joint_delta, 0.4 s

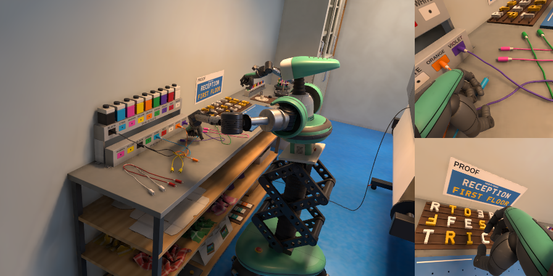R joints 46 83 -11 127 64 -83 65, 490 -339 227, 24 11 -96, 89 -42 17, 12, tips 17 28 107, 17 66 108, 6 43 75, -10 41 66, -22 39 60. L joints 105 62 -109 99 117 -39 -5, 528 165 19, -22 -32 -92, -82 57 0, 10, tips 18 -29 106, 18 -64 108, 6 -44 74, -10 -41 66, -21 -39 59. Torso joints 207. Base. Camera -280 1702 756, 41 -83 -39, -88 -47 9

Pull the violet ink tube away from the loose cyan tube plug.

Rt500500500i499500500m500500500r500500500l501500500 L468493501491497528482498t500498501i499501499m500501500r500501500l500500500 B500500500
